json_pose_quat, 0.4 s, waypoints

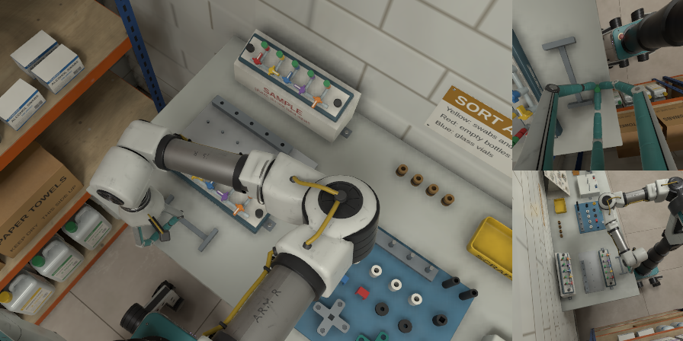R 304 70 20, 0 -3 -100, -67 74 -2, 8, tips 0 -11 198, 8 5 199, -10 6 199. Base. Camera 191 -249 1006, 32 20 -92, 54 -84 0
{"arm": {"position": [0.304, 0.070, 0.020], "rotation": [0.008, 0.360, -0.933, 0.015], "gripper": 0.008, "thumb": [0.000, -0.011, 0.198], "index": [0.008, 0.005, 0.199], "middle": [-0.010, 0.006, 0.199]}, "base": [0.000, 0.000, 0.000]}

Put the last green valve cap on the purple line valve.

{"arm": {"position": [0.431, 0.009, 0.083], "rotation": [0.060, 0.284, -0.955, 0.057], "gripper": 0.000, "thumb": [0.000, -0.003, 0.195], "index": [-0.003, -0.002, 0.194], "middle": [0.002, -0.001, 0.194]}}
